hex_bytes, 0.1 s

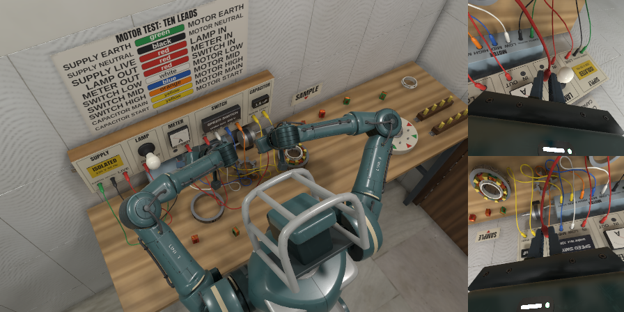R 89 1010 741, -27 82 50, -87 2 -49, 11. L -178 1018 658, -71 66 26, -70 -59 -40, 12. Base. Camera 1288, -1 83 56, 100 1 0

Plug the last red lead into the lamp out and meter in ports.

848801861800800800FFF7F37BF8DA7527FD86DFFF800800800
